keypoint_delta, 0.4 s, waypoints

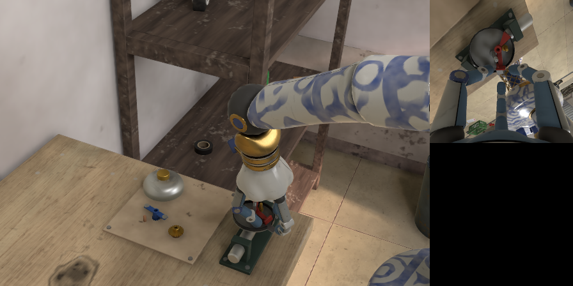R 119 698 733, 20 97 11, 98 -20 -1, 33, tips 0 -24 146, 21 12 146, -21 12 146. Camera 784, 2 59 81, 100 -3 0

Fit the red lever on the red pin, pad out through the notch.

R500506500495501500503500500t500498501i500500500m501500500
